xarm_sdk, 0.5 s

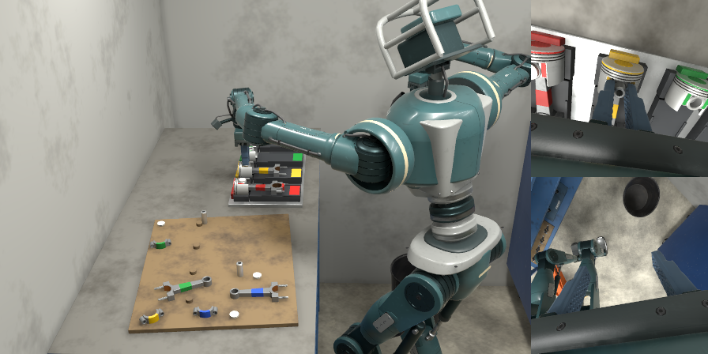R 292 -370 183, 0 -1 -100, 0 -100 1, 80. L 601 135 80, 0 -1 -100, 65 -76 1, 15. Base. Camera -772 1359 1025, 63 -60 -48, -70 -71 -4
right.set_servo_cartesian([292.5, -369.8, 183.1, 179.7, -0.1, -0.2])
right.set_gripper_position(619)
left.set_servo_cartesian([601.3, 134.9, 79.6, 179.7, 0.1, 40.3])
left.set_gripper_position(113)
base.move(0.0, 0.0, 0.0)

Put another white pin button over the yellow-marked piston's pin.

left.set_servo_cartesian([601.3, 135.0, 79.8, 179.7, 0.1, 40.3])
left.set_gripper_position(252)
base.move(0.0, 0.1, 0.0)
